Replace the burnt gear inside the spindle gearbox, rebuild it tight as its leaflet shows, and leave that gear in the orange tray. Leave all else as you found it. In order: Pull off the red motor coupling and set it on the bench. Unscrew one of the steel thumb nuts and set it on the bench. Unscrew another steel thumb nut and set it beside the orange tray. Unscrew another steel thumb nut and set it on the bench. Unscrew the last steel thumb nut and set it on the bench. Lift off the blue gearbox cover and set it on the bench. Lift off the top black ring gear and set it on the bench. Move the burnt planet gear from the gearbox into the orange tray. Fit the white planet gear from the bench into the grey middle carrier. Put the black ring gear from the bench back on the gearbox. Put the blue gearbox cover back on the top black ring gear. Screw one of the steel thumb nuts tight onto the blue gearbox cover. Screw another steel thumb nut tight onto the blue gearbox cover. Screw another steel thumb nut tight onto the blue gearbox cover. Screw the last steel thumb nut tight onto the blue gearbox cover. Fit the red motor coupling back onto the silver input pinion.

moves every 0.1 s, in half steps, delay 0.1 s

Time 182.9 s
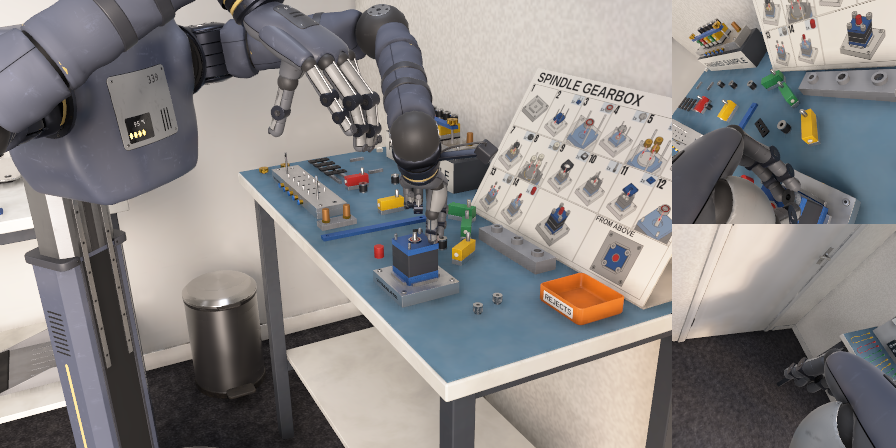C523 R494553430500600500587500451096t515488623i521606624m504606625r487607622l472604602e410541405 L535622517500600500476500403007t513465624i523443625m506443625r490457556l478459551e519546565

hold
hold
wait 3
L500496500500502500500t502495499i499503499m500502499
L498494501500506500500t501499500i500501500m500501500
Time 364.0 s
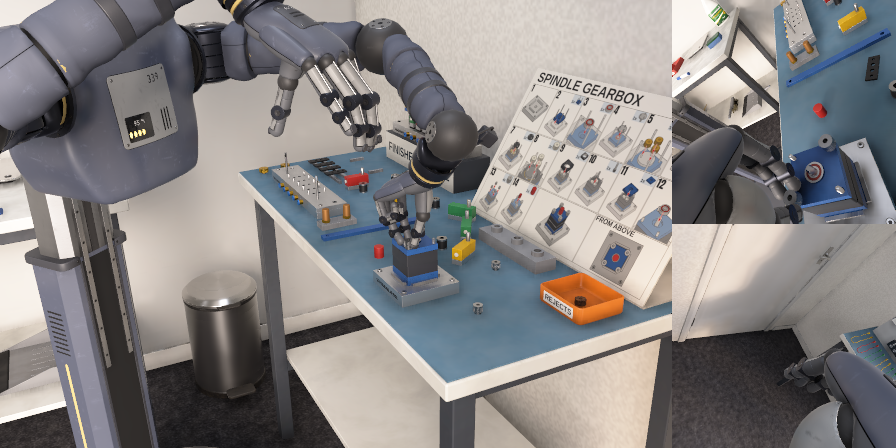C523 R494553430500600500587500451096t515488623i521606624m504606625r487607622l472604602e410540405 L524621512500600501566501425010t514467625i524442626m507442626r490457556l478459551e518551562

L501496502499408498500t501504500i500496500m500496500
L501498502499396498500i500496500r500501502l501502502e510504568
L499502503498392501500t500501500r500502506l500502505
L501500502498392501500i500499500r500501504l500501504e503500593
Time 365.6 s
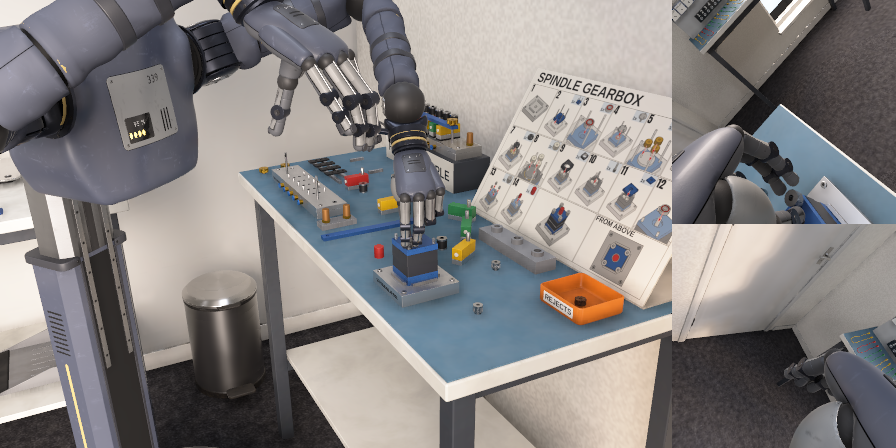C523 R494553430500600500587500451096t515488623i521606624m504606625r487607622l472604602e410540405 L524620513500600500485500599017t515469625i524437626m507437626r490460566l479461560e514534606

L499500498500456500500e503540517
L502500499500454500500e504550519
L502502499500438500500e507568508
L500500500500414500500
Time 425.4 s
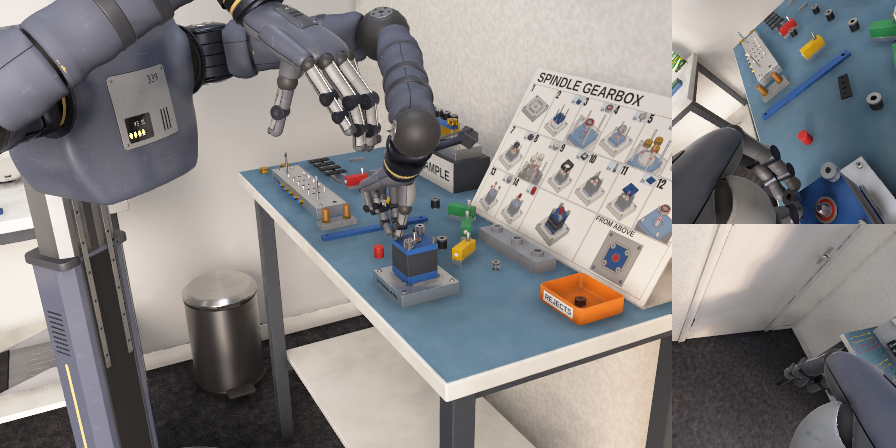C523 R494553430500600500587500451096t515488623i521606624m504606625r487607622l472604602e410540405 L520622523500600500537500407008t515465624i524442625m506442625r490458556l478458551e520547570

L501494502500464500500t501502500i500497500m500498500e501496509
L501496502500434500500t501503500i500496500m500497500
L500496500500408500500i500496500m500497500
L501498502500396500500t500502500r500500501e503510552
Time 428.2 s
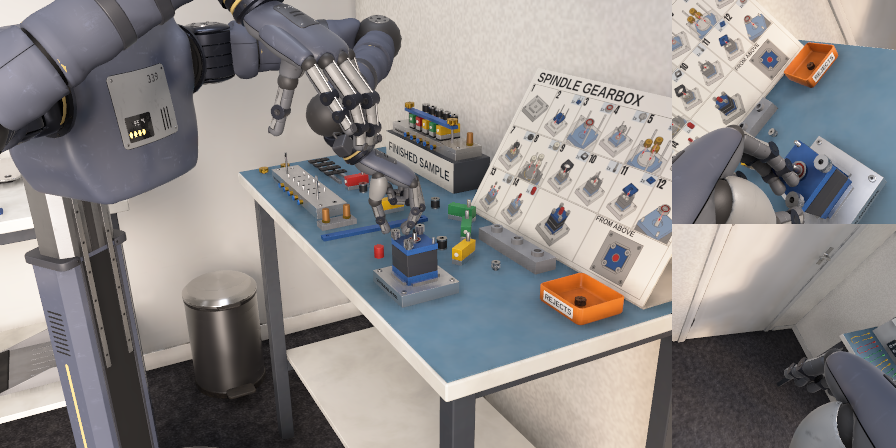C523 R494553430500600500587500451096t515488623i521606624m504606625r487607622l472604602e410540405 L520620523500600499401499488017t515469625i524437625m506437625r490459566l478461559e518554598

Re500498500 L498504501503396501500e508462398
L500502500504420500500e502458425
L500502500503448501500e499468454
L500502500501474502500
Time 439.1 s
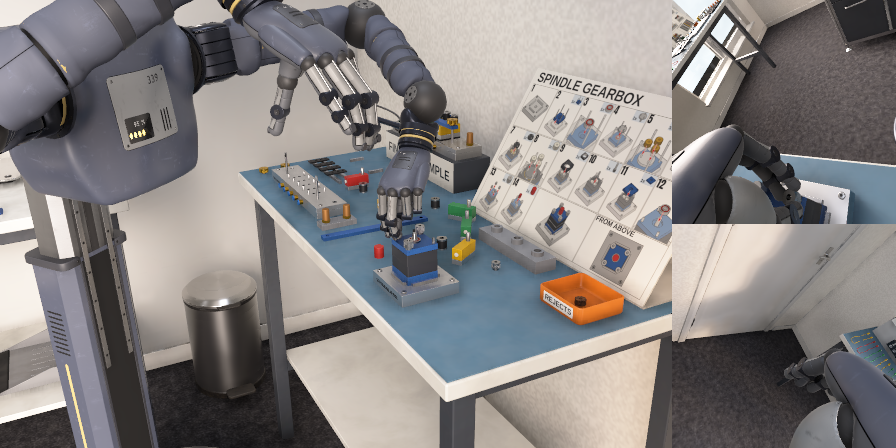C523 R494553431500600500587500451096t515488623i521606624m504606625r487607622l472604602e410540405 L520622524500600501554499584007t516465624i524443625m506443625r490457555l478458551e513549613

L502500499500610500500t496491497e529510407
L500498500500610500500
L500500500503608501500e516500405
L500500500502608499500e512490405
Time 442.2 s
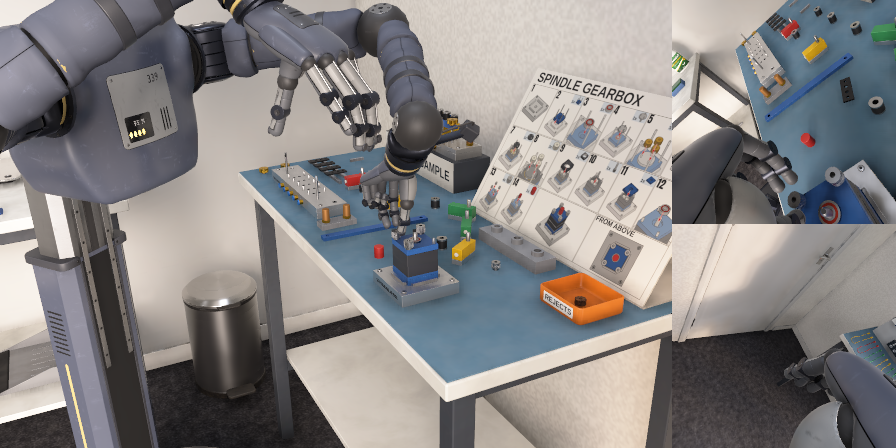C523 R494553430500600500587500451096t515488623i521606624m504606625r487607622l472604602e410540405 L520619523500600500540500408023t515472624i523435626m506434625r490461565l479461559e520546571

L560486516500418500500e502504524
L571496519500408500500e502508524
L575500517502406499500e501516525
L576500518502406499500e501518525
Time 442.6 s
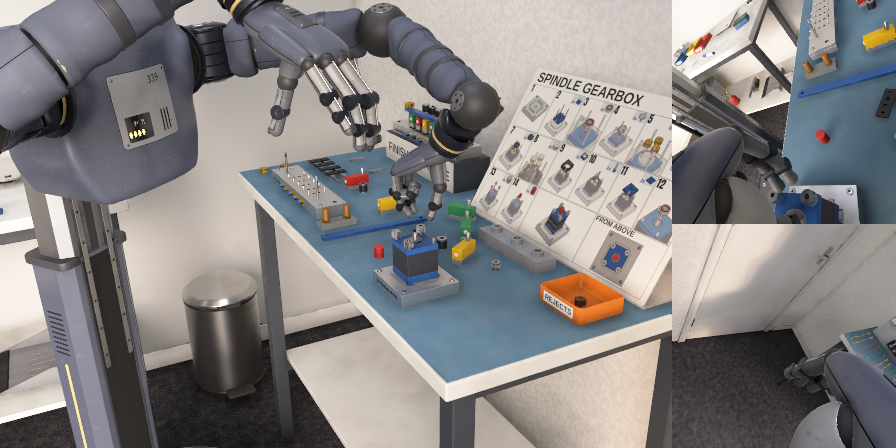C523 R494553430500600500587500451096t515488623i521606624m504606625r487607622l472604602e410540405 L533615526499600500584500446023t515472624i523435626m506434625r490460566l479461559e520547576

L576500518499406498500e499516531
L573502518499406498500e499516533
L570506517499406498500e500514535
L565512515499406498500e498512545
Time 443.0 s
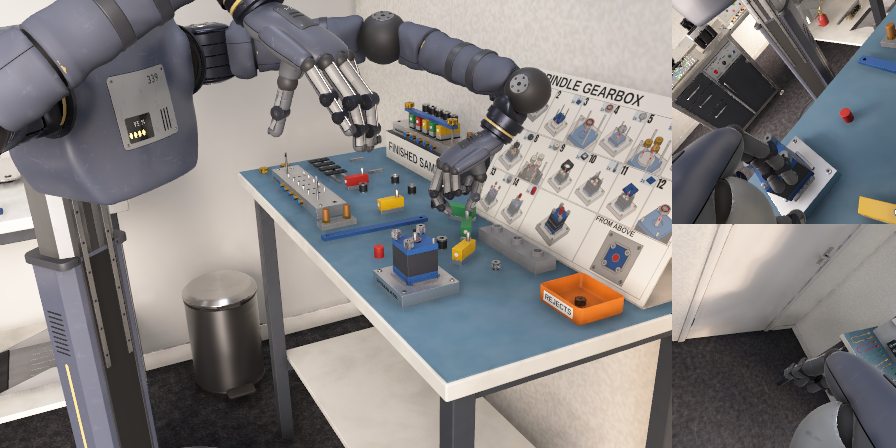C523 R494553430500600500587500451096t515488623i521606624m504606625r487607622l472604602e410540405 L549615530499600501599501516023t515472624i523435626m506434625r490460566l479461559e520551582

L554520513499406498500e495514559
L543532510501406497500e490512571
L532544507501406497500e488506574
L519552505499408498500e481502578
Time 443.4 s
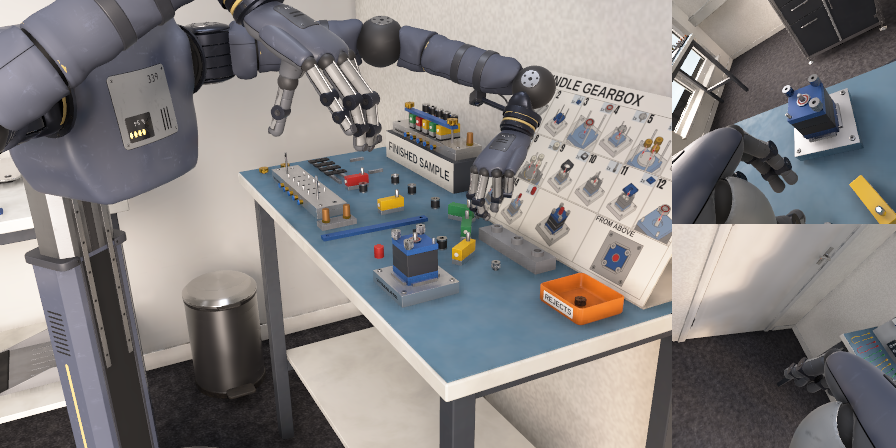C523 R494553430500600500587500451096t515488623i521606624m504606625r487607622l472604602e410540405 L562620533499600501563500578023t515472624i523435626m506434625r490460566l479461559e519554593

L508560502499412498500e480502569
L501560502499422498500e481498555
L497546499498442497500
L496530498498464497500
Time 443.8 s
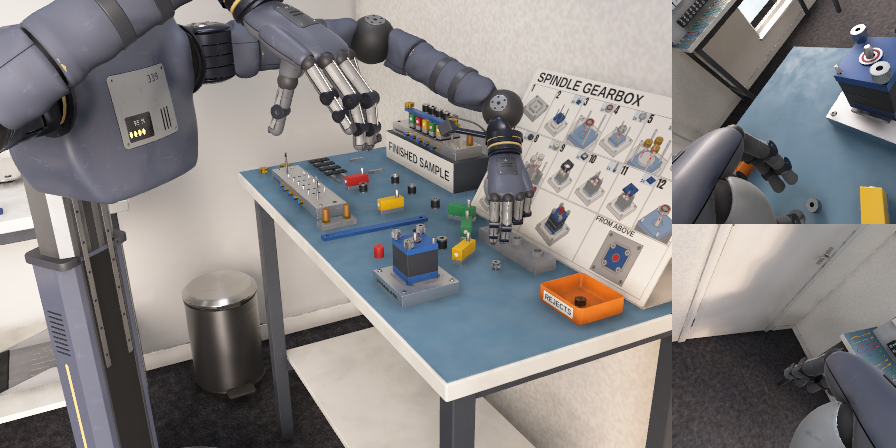C523 R494553431500600500587500451096t515488623i521606624m504606625r487607622l472604602e410540405 L565632534499600501501499600023t515472624i523435626m506434625r490460566l479461559e516554607

L495514496499484498500
hold
hold
L500500500
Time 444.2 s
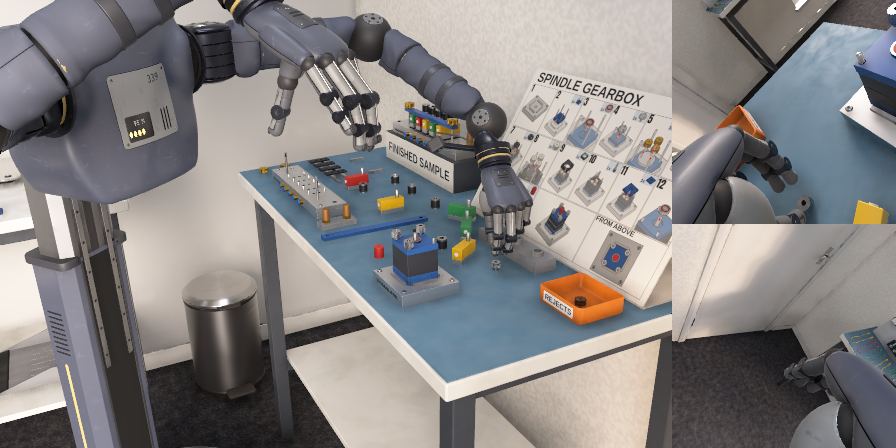C523 R494553430500600500587500451096t515488623i521606624m504606625r487607622l472604602e410540405 L565636534500600500484500599023t515472624i523435626m506434625r490460566l479461559e515554609

L500506500
L500524500
L502538499
L499536498
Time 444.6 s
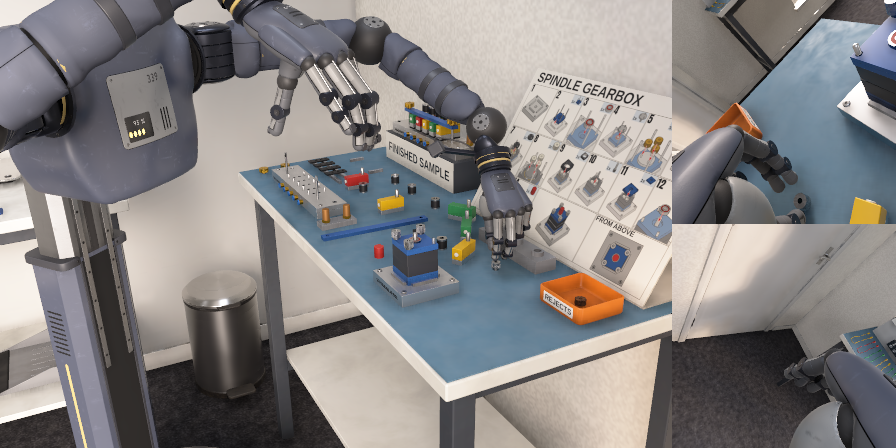C523 R494553430500600500587500451096t515488623i521606624m504606625r487607622l472604602e410540405 L565639534500600500484500599023t515472624i523435626m506434625r490460566l479461559e515555609

L500526500
hold
hold
hold
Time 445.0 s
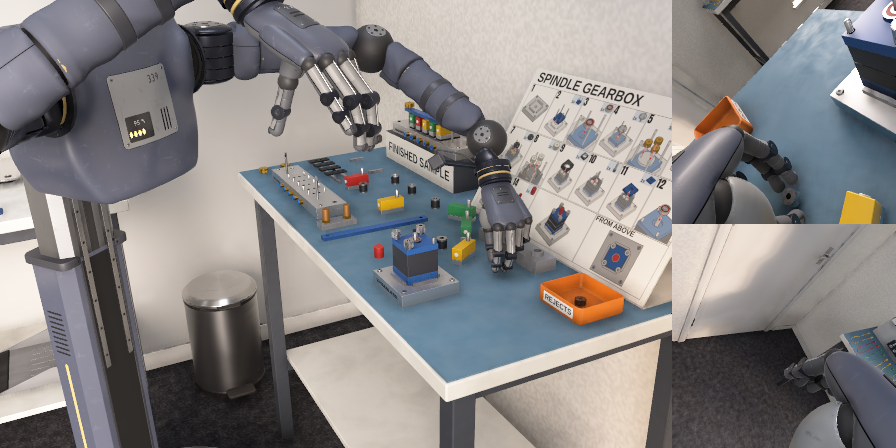C523 R494553430500600500587500451096t515488623i521606624m504606625r487607622l472604602e410540405 L565644533500600500484500599023t515472624i523435626m506434625r490460566l479461559e515559607

hold
Lt500496500i500506500m500505500
hold
Lt500496500i500506500m500505500
Lt500497500i500506500m500505500
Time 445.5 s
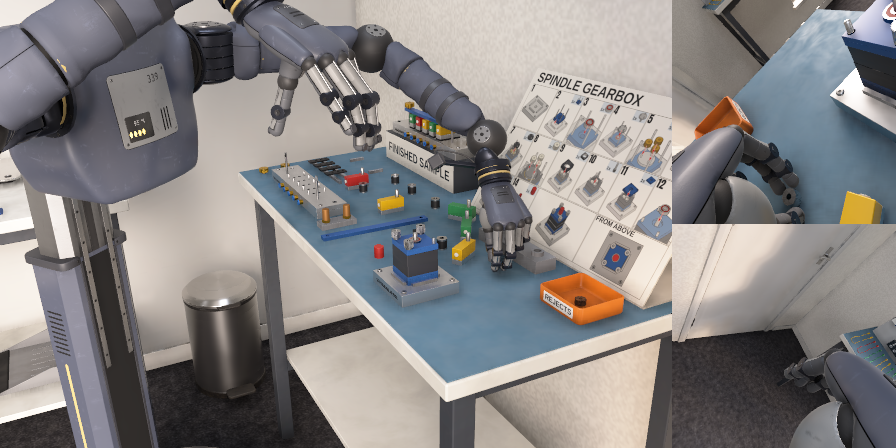C523 R494553430500600500587500451096t515488623i521606624m504606625r487607622l472604602e410540405 L565644533500600500484500599016t515469624i524439626m506438625r490460566l479461559e515559607

Lt500497500i500506499m500505500
Lt500499500i500502499m500505500
Li500502500m500501500
Lt500495498i499504499m500501498
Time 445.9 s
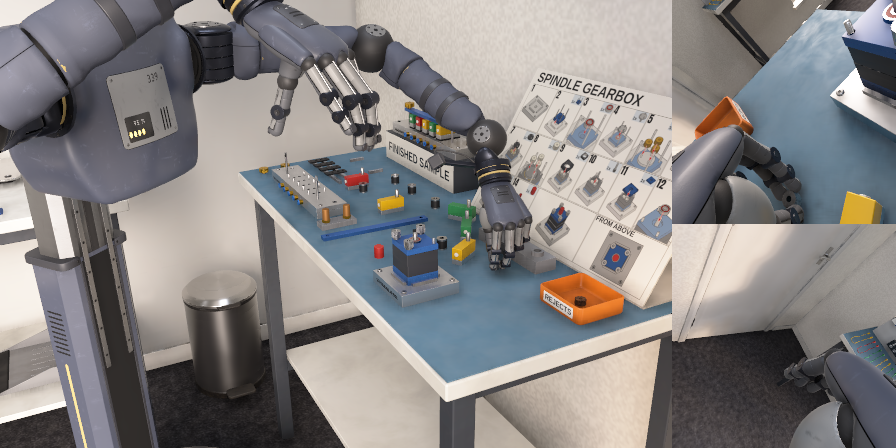C523 R494553430500600500587500451096t515488623i521606624m504606625r487607622l472604602e410540405 L565644533500600500484500599009t515468624i524444626m506443626r490460566l479461559e515559607

Lt501491497i499506498m500503498r500500497l500500498
Li499505498l501500497
L500496500t501492498r500500497
L499482498r500500497l501500497
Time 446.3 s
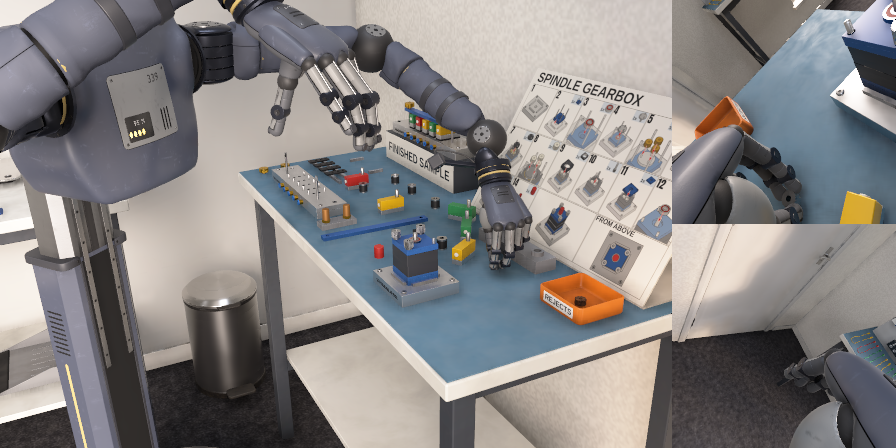C523 R494553430500600500587500451096t515488623i521606624m504606625r487607622l472604602e410540405 L565644534500600500484500599008t515467624i524445625m507443625r490460564l479461558e515559607

L499468498500492500500r500500497
L498458501500470500500
L498456501500454500500r500500497l500500498
L499462498500454500500t501492498m499504498
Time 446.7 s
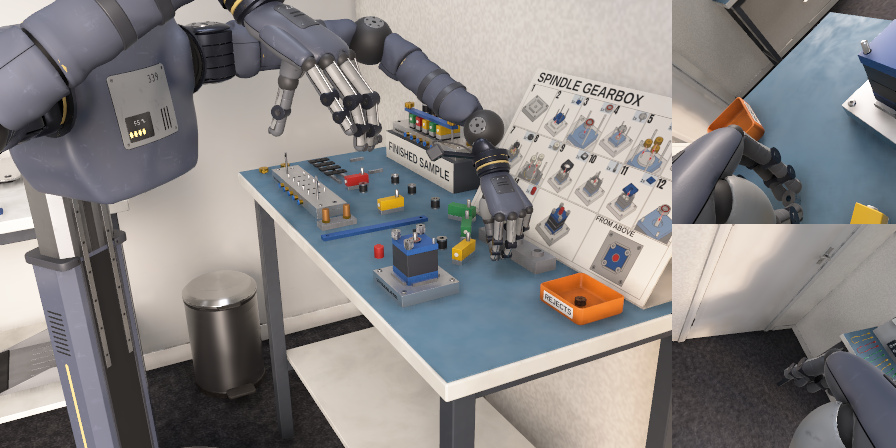C523 R494553430500600500587500451096t515488623i521606624m504606625r487607622l472604602e410540405 L565638533500600500474500597008t515466624i524445625m507443625r490460560l480461555e515553610

L499468498500460500500t501490497i499505498r500499498l500499498
L499470498501464502500t501489497i499506498m499505498
L500470500501464502500r499499499l500499499e496436477
L497470499501462502500i498506498m500505498r499499499l500499499e493460492
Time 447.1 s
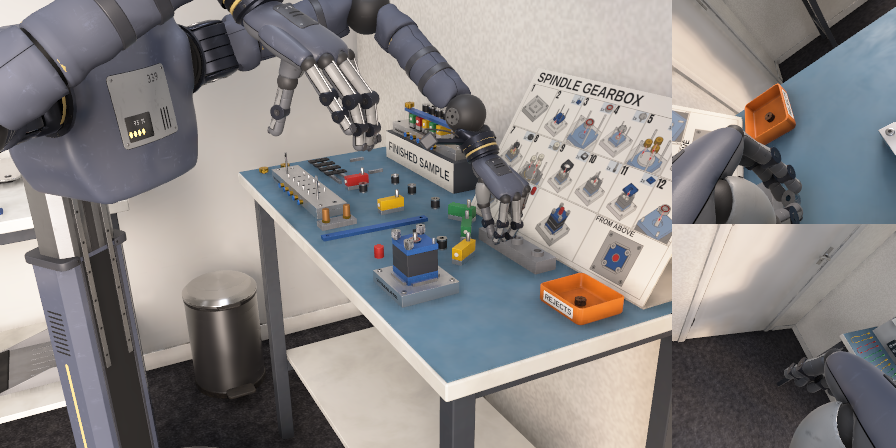C523 R494553430500600500587500451096t515488623i521606624m504606625r487607622l472604602e410540405 L565630533500600500445500584007t515466624i524445625m506443625r491460558l479460552e514538607

L495470499501460502500t501492498i498505498m500504498e493486509
L496472498500458500500t501491498i498506498m500505498r500499499l500499499e496506516
L496472498499458498500t501490497r500499499e496516521
L493472495500456500500l500499499e498522517
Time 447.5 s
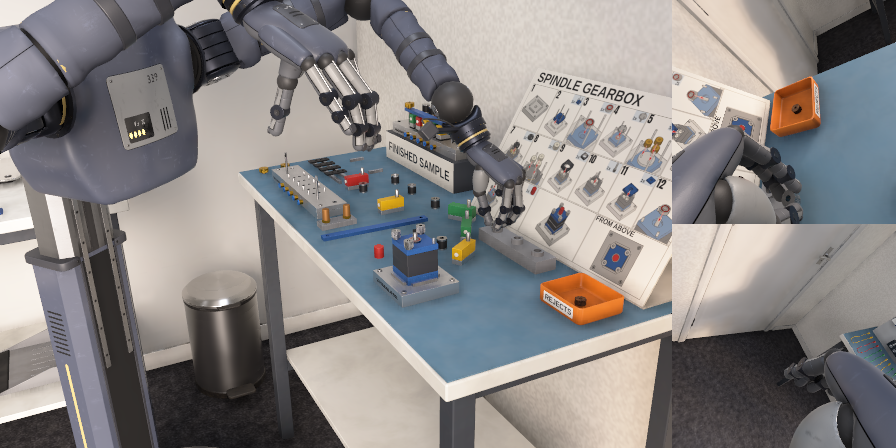C523 R494553430500600500587500451096t515488623i521606624m504606625r487607622l472604602e410540405 L564624533499600500423499564007t515466624i524445625m506444625r490459557l478459552e513534609

L482470490502440499500r500498499e505526501
L468470481502420499500e514508469
L454476473500410500500e521488432
L445486465500408500500e524486407
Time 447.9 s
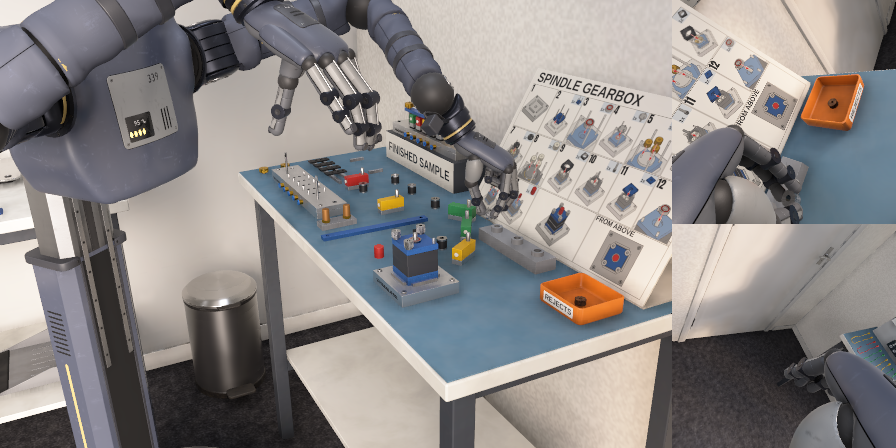C523 R494553431500600500587500451096t515488623i521606624m504606625r487607622l472604602e410540405 L560617531500600500403500523006t515466624i524445626m506444625r490457556l478458551e514537608

L438494462503408501500e522492392
L434500462503408501500e517500383
L432502463501410502500e511510387
L433502465501414502500e504514400
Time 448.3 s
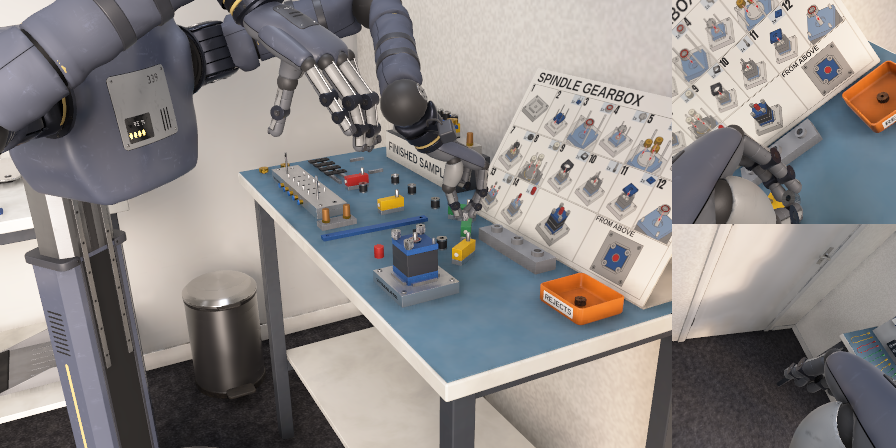C523 R494553430500600500587500451096t515488623i521606624m504606625r487607622l472604602e410540405 L548615523501600500411501455007t515466624i524445626m506444625r490457556l478458551e518536586

L444506472502428503500e500520421
L459510478502446503500e498520441
L477512488501470502500
L494510497501490502500
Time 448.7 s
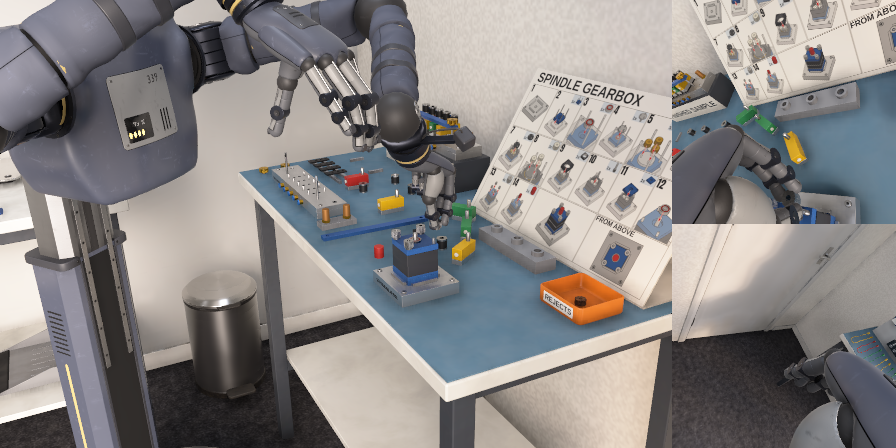C523 R494553430500600500587500451096t515488623i521606624m504606625r487607622l472604602e410540405 L536616517500600500447500415007t515466624i524445626m506444625r490457556l478458551e519539569

Lt500492497i499505498m500504498
Lt500494498m500503498
L497500499
Li499504499m500503499l500500501
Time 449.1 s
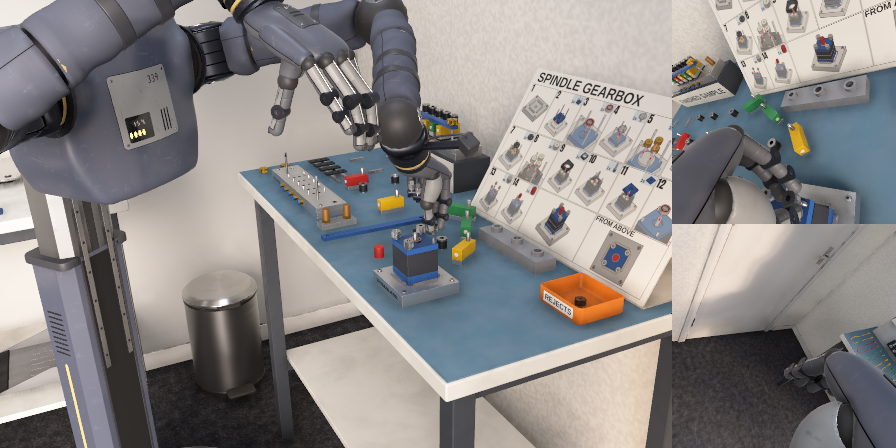C523 R494553431500600500587500451096t515488623i521606624m504606625r487607622l472604602e410540405 L535617517500600501451500413007t515466624i524445625m506444625r490457556l478458551e518540568

Lt501493498r500500501
hold
L501502502
L504510502
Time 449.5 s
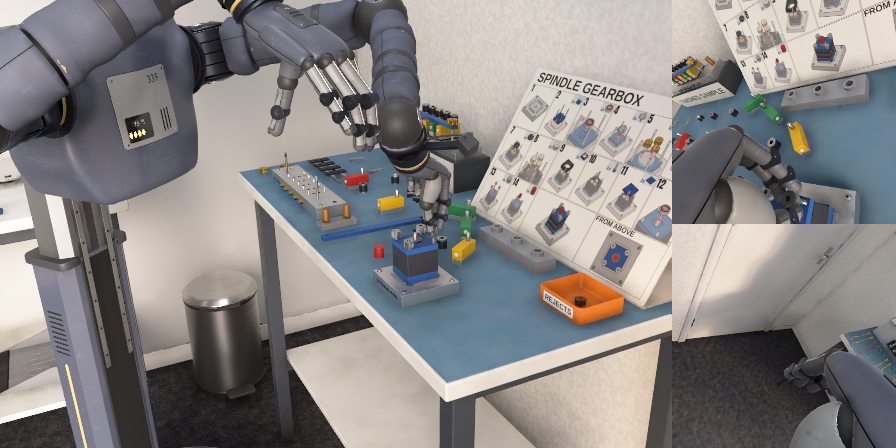C523 R494553430500600500587500451096t515488623i521606624m504606625r487607622l472604602e410540405 L535618517500600501451500413007t515466624i524445626m506443625r490457556l478458551e518540568

L505516501
L503518501
L500514500
hold
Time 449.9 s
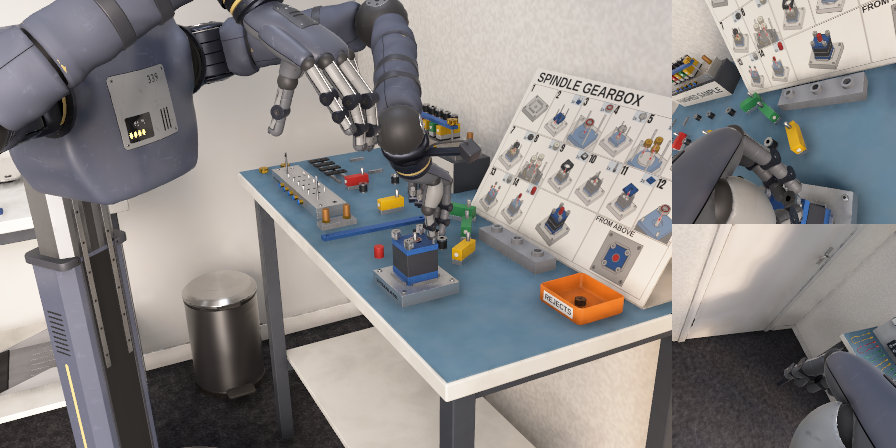C523 R494553430500600500587500451096t515488623i521606624m504606625r487607622l472604602e410540405 L535620517500600501451500413007t515466624i524445626m506443625r490457557l478458551e519542567

hold
hold
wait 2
L500502500500514500500
L498502501500536500500
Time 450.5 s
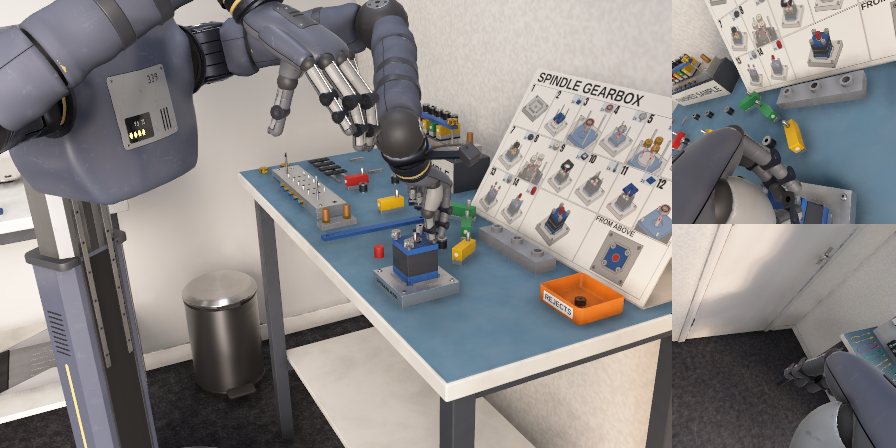C523 R494553430500600500587500451096t515488623i521606624m504606625r487607622l472604602e410540405 L535621517500600501451500413007t515467624i524445626m506444625r490457557l478458551e519543567

L498500501497566499500e502480538
L498502501498592501500t500491498i499505498r500500499
L498502501500604500500t500489497m500503498e499476570
L497500502500608500500i499506498m500504498l501500499
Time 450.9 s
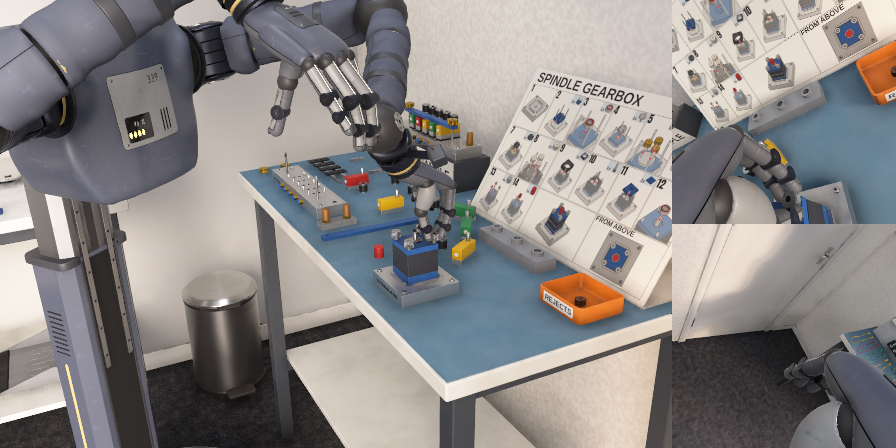C523 R494553430500600500587500451096t515488623i521606624m504606625r487607622l472604602e410540405 L535621517500600500417500445007t515466624i524445626m506444625r490457556l478458551e519539575

L497502502498608501500
L498502501498608501500e486510608
L498500501498606501500i498507497e482526608
L499500503500602500500
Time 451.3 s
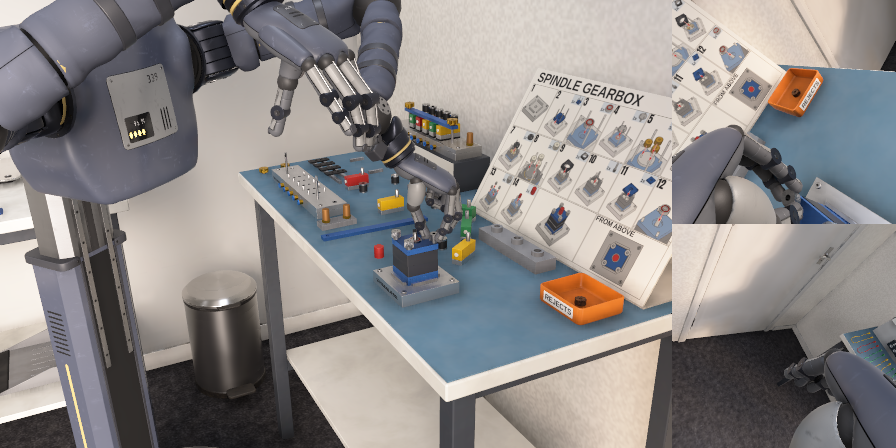C523 R494553430500600500587500451096t515488623i521606624m504606625r487607622l472604602e410540405 L535621517500600500403500524006t515465624i524445626m506443625r490457556l478458551e517538595

L499502503500588500500
L499502503498572501500
L499502503498564501500
L499502503498558501500
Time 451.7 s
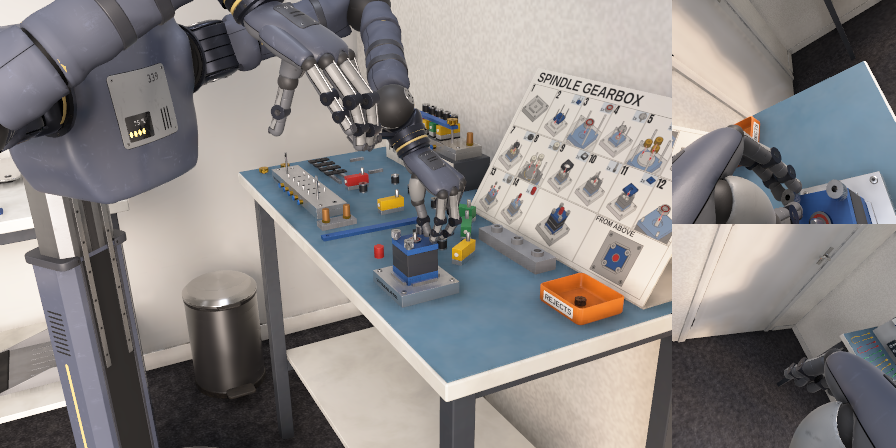C523 R494553430500600500587500451096t515488623i521606624m504606625r487607622l472604602e410540405 L535621517500600501439499579006t515465624i524445625m506443625r490457556l478458551e514539609

L501500502498550501500e498494501
L503500501501546502500e501520506
L503500501501546502500
L501500502500548500500t500493498i498506498m500504498
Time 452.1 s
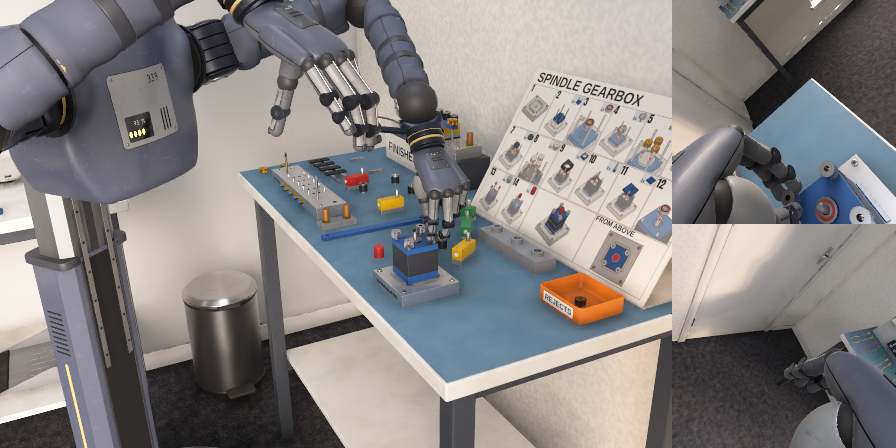C523 R494553430500600500587500451096t515488623i521606624m504606625r487607622l472604602e410540405 L535621517500600501475499597006t515465624i524445625m506443625r490457556l478458551e513538610

L501502502500556500500t500491497m500505498
L501502502500566500500i498507498
L501500502498574501500
L503502501498586501500e519536449
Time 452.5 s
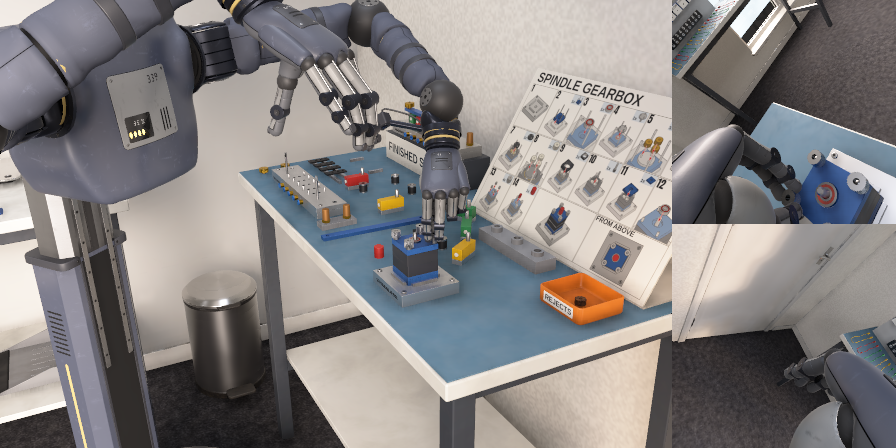C523 R494553430500600500587500451096t515488623i521606624m504606625r487607622l472604602e410540405 L535621517500600501518499598007t515465624i524444626m506443625r490457556l478458551e515547609

L503502501500600500500
L502500499500606500500e521518409
L502502499500608500500
L502502499502608499500e510506394
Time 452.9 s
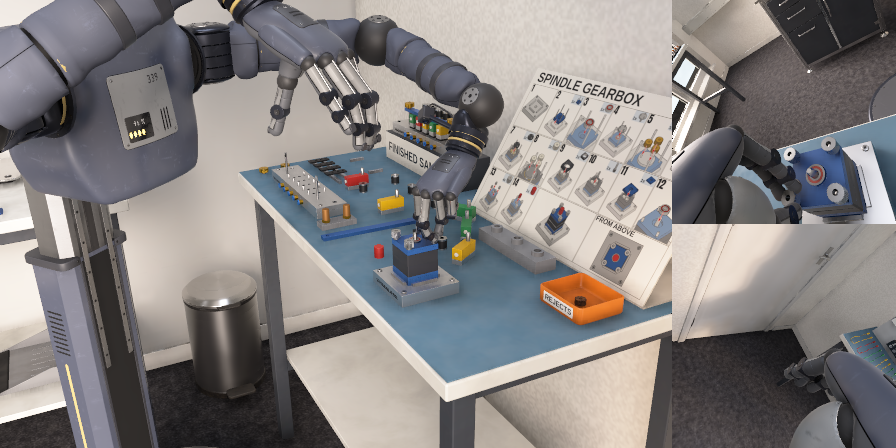C523 R494553430500600500587500451096t515488623i521606624m504606625r487607622l472604602e410540405 L535621517499600500578501562006t515465624i524445626m506443625r490457556l478458551e519554595

L502500499501608497500
L502500499501610497500e500496401
L501502497502608499500
L501500497502608496500e492488431
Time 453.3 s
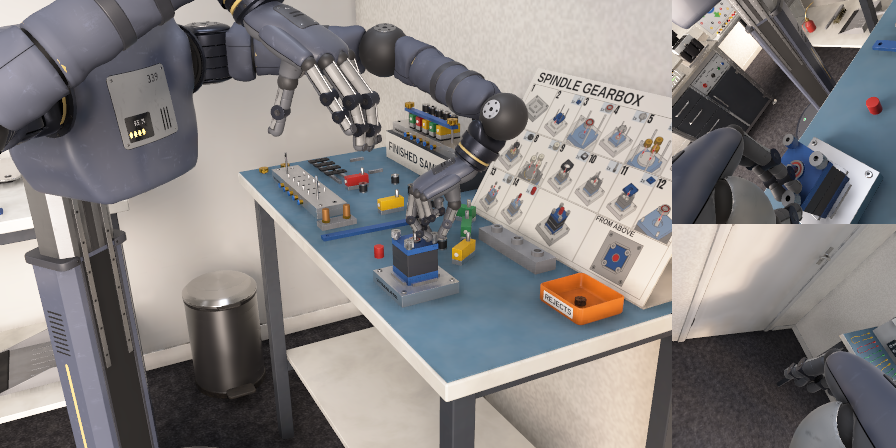C523 R494553430500600500587500451096t515488623i521606624m504606625r487607622l472604602e410540405 L535621517499600499599501484006t515466624i524445626m506444625r490457556l478458551e520555574

L501500497501606497500
L501500497502582499500e493484469
L502500499502552496500
L500500500501526497500
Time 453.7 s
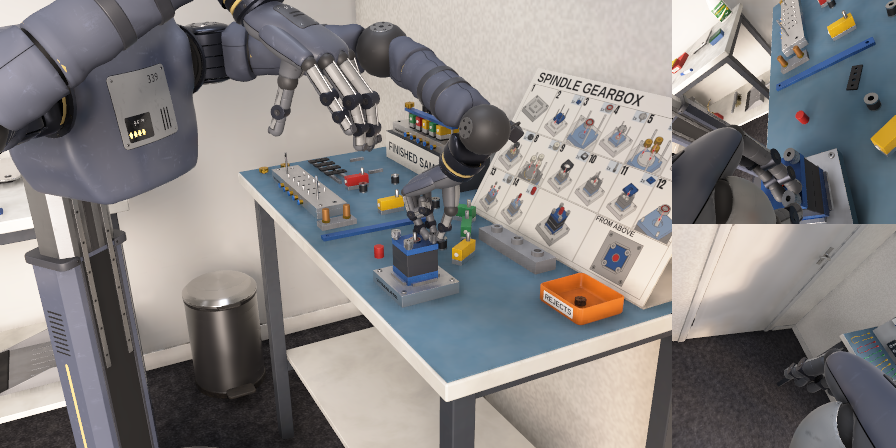C523 R494553430500600500587500451096t515488623i521606624m504606625r487607622l472604602e410540405 L535621517498600499563501422007t515466624i524445626m506444625r490457556l478458551e519552563

hold
L502500499501502497500
hold
Lt500492498i499505498m500503499
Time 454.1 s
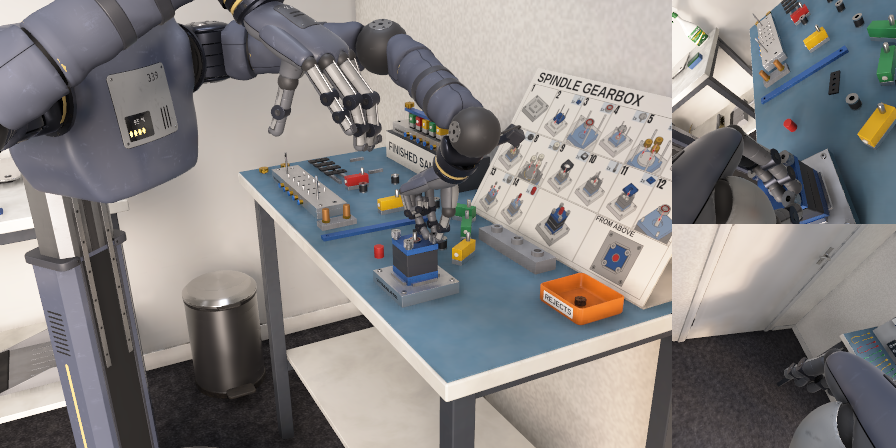C523 R494553431500600500587500451096t515488623i521606624m504606625r487607622l472604602e410540405 L535621517499600500553500415007t515466624i524445626m506444625r490457556l478458551e518552562

L500500500500498500500t500497499i500502499m500501499
L500498500500494500500t500501500i500499500m500499500
L500496500500484500500t500502500i500498500m500498500
L500494500500468500500t500503500i499497500m500497500
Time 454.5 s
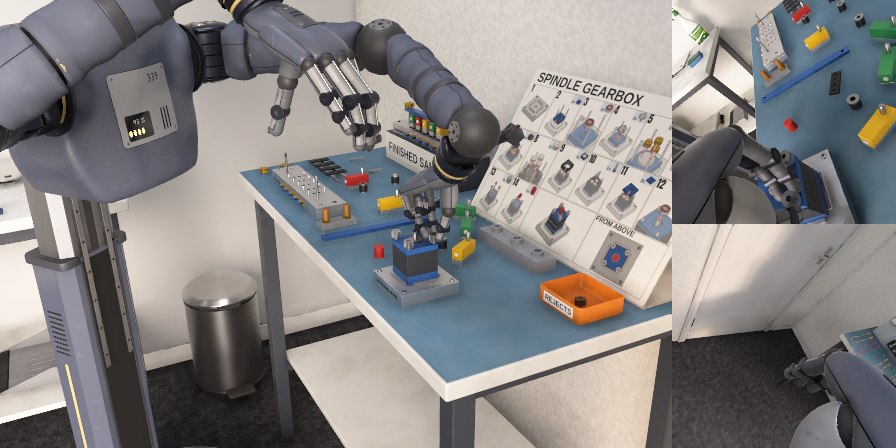C523 R494553430500600500587500451096t515488623i521606624m504606625r487607622l472604602e410540405 L535621517500600500555500417008t515467624i524444626m506443625r490457556l478458551e518552562

L500494500500438500500t500503500i499497500m500497500e504504519
L501496502500408500500t500502500
L501498502500396500500t500499500i500499500m500499500e507510556
L501500502500394500500i500499500m500499500
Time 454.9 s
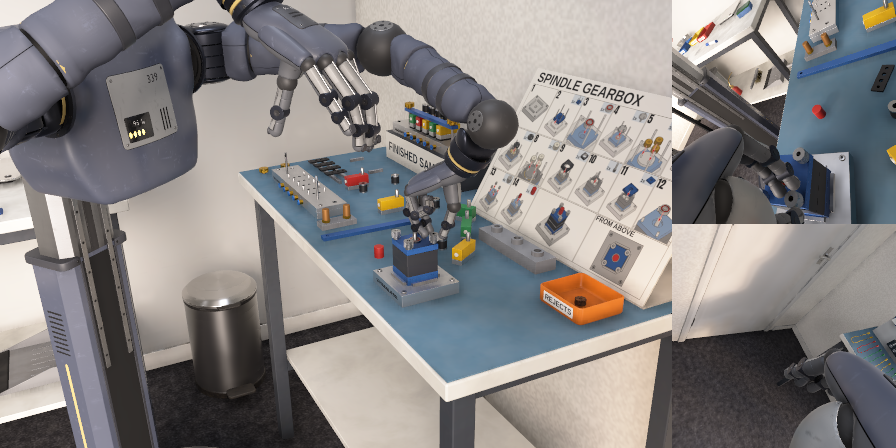C523 R494553430500600500587500451096t515488623i521606624m504606625r487607622l472604602e410540405 L535620517500600500586500450015t515470624i523441626m506439625r490457556l478458551e519553566

L499500503500394500500i500496500m500499500r500500503l500500503e506504585
L499500503499392498500m500499500l500501503
L499498503499392498500m500499500r500500504l500501503e494490605
L498498501497394499500r500502505l501502504
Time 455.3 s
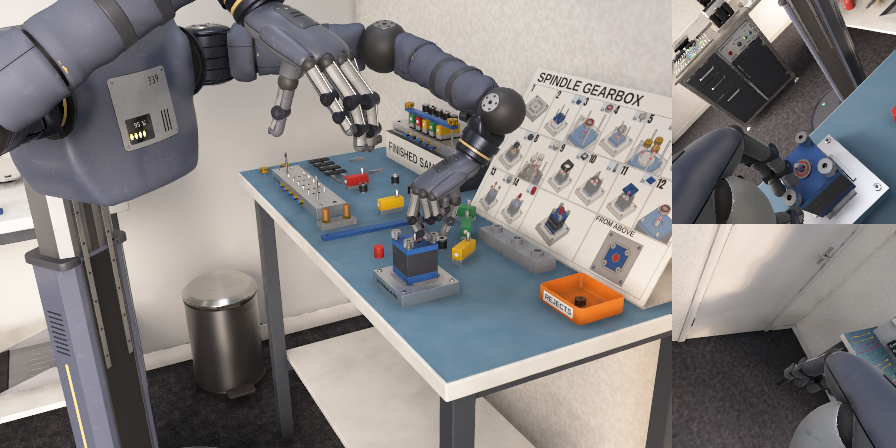C523 R494553430500600500587500451096t515488623i521606624m504606625r487607622l472604602e410541405 L535620517500600501596499528016t515469624i523437626m506438625r490457558l478458553e520554584

L498500501497394499500i500500499
L498500501497394499500r499500502l500501504e475476589
L498498501497406499500r500500502l500500502
L497498499499420498500r500500502l500500502e484458540
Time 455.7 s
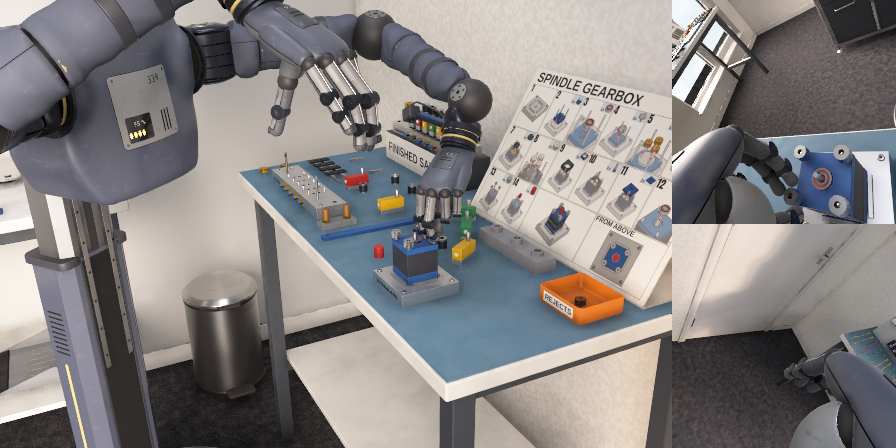C523 R494553431500600500587500451096t515488623i521606624m504606625r487607622l472604602e410540405 L536620517500600501545499589016t515469624i523437625m506438625r490459563l479461557e516550605

L497500499499428498500
L497500499497438499500r500501501e489444509
L497500499498448501500r500501501e494454497
L497498499501452502500e496476498
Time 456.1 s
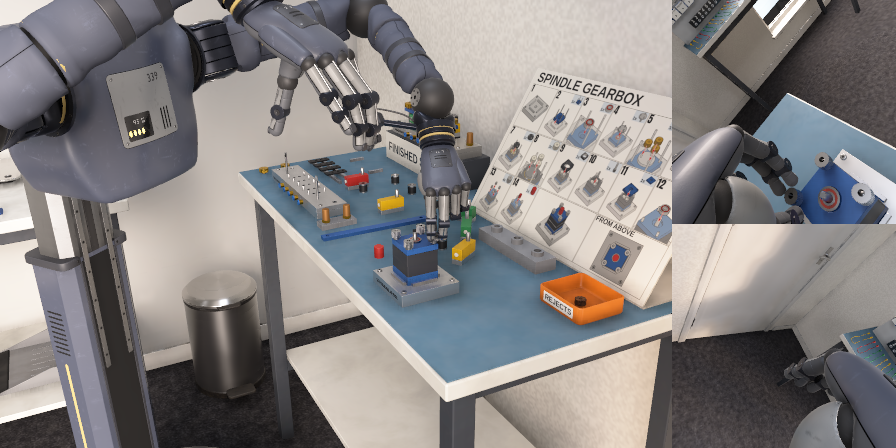C523 R494553430500600500587500451096t515488623i521606624m504606625r487607622l472604602e410540405 L535621517500600500491500600017t515469624i523437625m506438625r490459565l479461559e513540610

L497500499501452502500e499502505
L498502501500446500500e500528512
L500500500502436499500e503548510
L502498499502430499500e507548500
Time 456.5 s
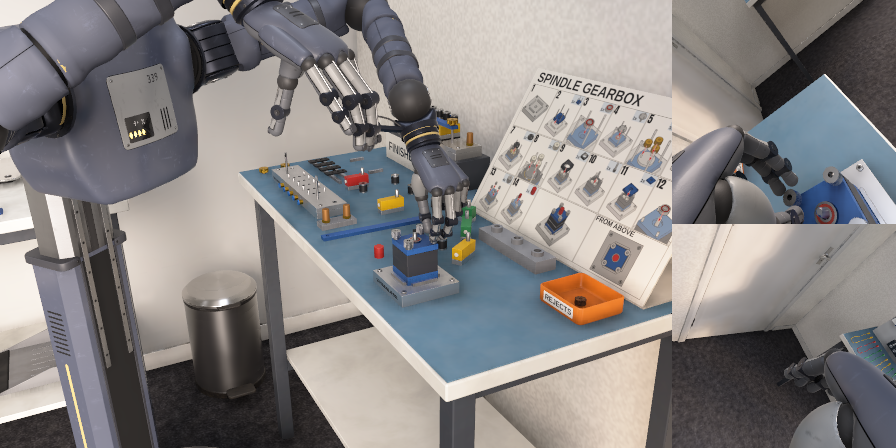C523 R494553430500600500587500451096t515488623i521606624m504606625r487607622l472604602e410540405 L535620517499600500455499589017t515469624i523437625m506438625r490460566l479461559e513540612

L503498501499418498500
L502500499499404498500
L501500497502396499500e528504417
L500500496502394499500
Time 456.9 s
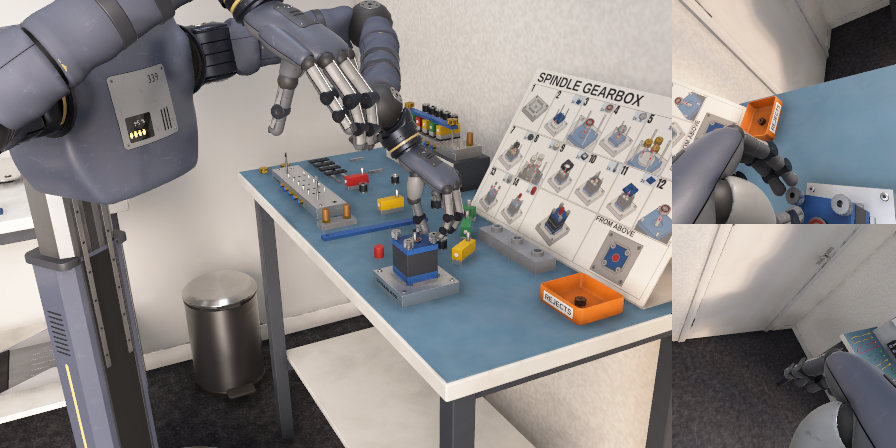C523 R494553431500600500587500451096t515488623i521606624m504606625r487607622l472604602e410540405 L535620517499600500411500546017t515469624i523437625m506437625r490460566l479461559e516548607

L500502496502392499500
L500504500503392501500e513516400
L498502501503392501500
L497502499503392501500e500506409
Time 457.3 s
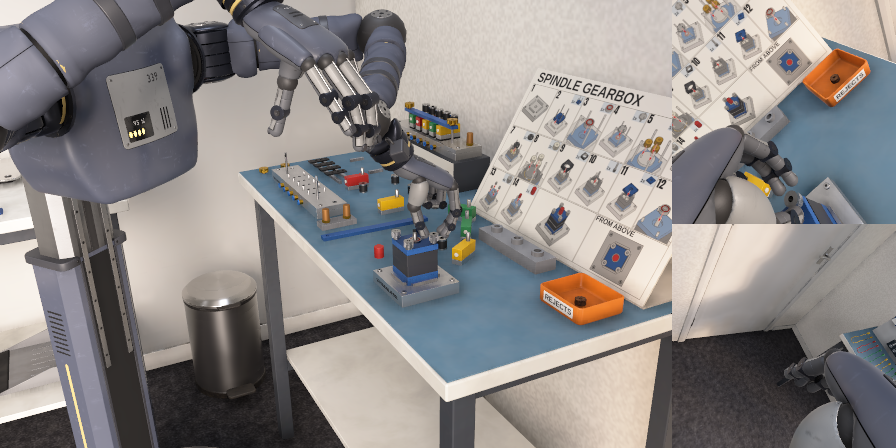C523 R494553430500600500587500451096t515488623i521606624m504606625r487607622l472604602e410540405 L535621517500600499406500467017t515469624i523437625m506437625r490460566l479461559e520551586

L497504499503408501500e497480423
L500504500503438501500e496476449
L500502500501466502500e496482470
L500500500501486502500
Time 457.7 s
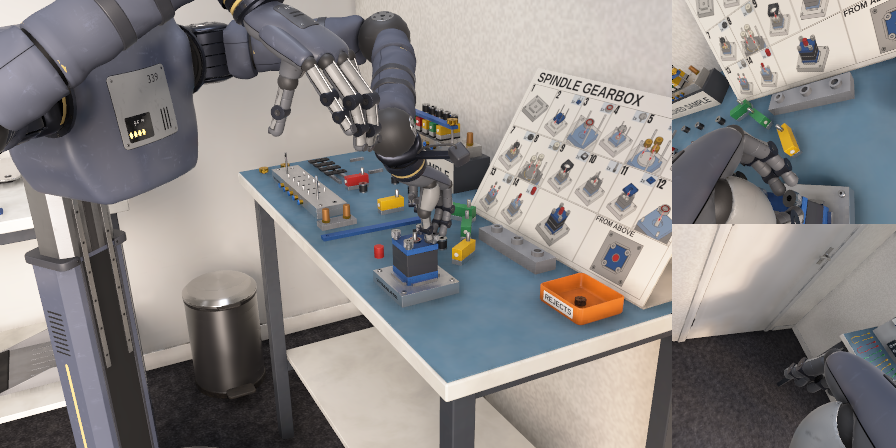C523 R494553430500600500587500451096t515488623i521606624m504606625r487607622l472604602e410540405 L535621517500600500446500416017t515469624i523437625m506437625r490460566l479461559e520549571

hold
hold
hold
L498500501500502500500t500496500i500503500m500505500
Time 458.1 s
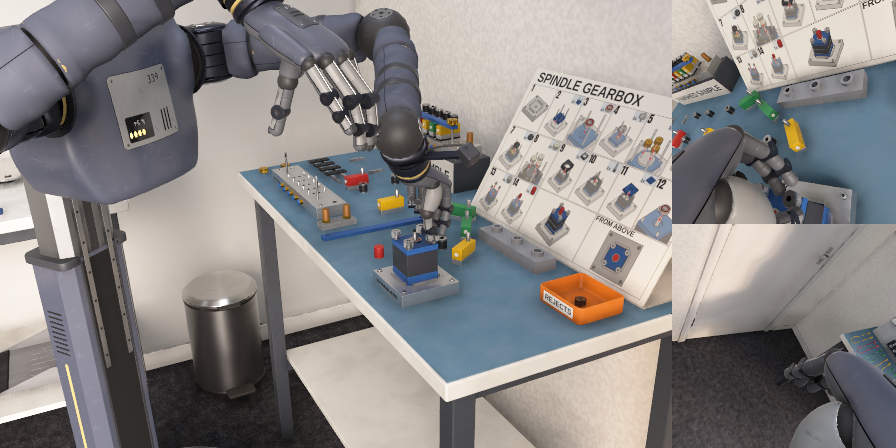C523 R494553430500600500587500451096t515488623i521606624m504606625r487607622l472604602e410540405 L535621517500600501452500412017t515469624i523437625m506437625r490460566l479461559e519548569

L498500501500506500500
L500500500500514500500t500499500i500504500m500505500
L501500502500528500500t500502500i500504500m500505500
L501500502498560501500m500500499
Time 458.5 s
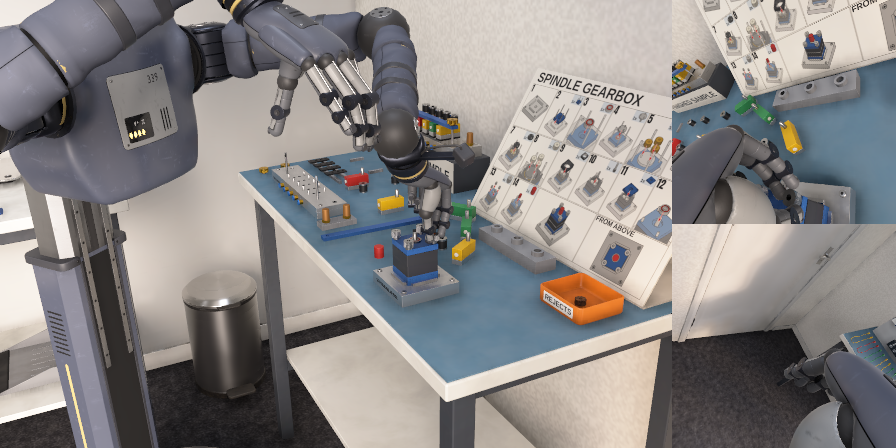C523 R494553430500600500587500451096t515488623i521606624m504606625r487607622l472604602e410540405 L535621517500600501444500417011t515468624i523440625m506442626r490460566l479461559e519548570

L500500500498592501500i500504500m500499499e502478559
L498500501497606499500i500502500
L498500501499608498500t500495499m500503500e495478586
L498500501500608500500t501491498i499502499m500506499r500500498l500500498
